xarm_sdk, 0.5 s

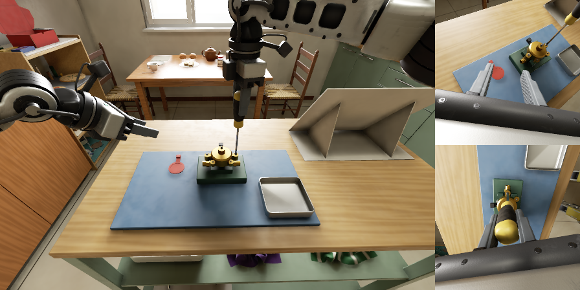R 526 -106 259, 0 0 -100, -98 -20 0, 29. L 503 132 225, 51 -55 -67, -74 -68 0, 48. Base. Head -6 40. Camera 124 -8 479, 76 -8 -65, -10 -100 0
right.set_servo_cartesian([525.6, -106.2, 258.9, -179.8, -0.2, -78.3])
right.set_gripper_position(223)
left.set_servo_cartesian([502.8, 131.7, 224.9, -179.6, -48.1, -47.6])
left.set_gripper_position(372)
base.move(0.0, 0.0, 0.0)
head.move(-5.7, 40.3)

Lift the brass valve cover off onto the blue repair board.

right.set_servo_cartesian([526.4, -106.0, 255.9, -179.9, -0.2, -13.7])
right.set_gripper_position(146)
left.set_servo_cartesian([503.2, 131.8, 224.5, -179.6, -48.1, -47.6])
head.move(-5.8, 40.3)
